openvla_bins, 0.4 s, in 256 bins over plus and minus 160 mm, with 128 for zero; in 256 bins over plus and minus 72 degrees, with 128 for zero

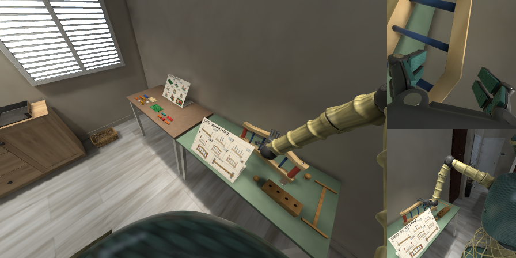R 542 65 896, 55 -26 80, 20 -88 -43, 102. Base. Camera 883, 0 -73 -68

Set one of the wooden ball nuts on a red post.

121 125 124 108 121 141 231 128 128 128
